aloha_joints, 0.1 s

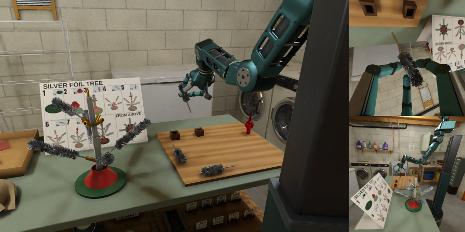R joints -31 26 81 -20 -84 -50, 584 295 224, 50 55 -67, -16 82 56, 33, tips 0 -21 151, 27 16 153, -20 11 150. Torso joints 835. Base. Camera -461 260 526, 93 8 -37, 8 -100 1
[-0.538, 0.447, 1.413, -0.341, -1.474, -0.866, 0.23, 0.000, -0.021, 0.151, 0.027, 0.016, 0.153, -0.020, 0.011, 0.150, 0.835, 0.000, 0.000, 0.000]

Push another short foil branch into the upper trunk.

[-0.611, 0.449, 1.476, -0.173, -1.705, -0.556, 0.12, 0.001, -0.015, 0.148, 0.003, 0.002, 0.140, -0.007, 0.012, 0.145, 0.835, 0.000, 0.000, 0.000]
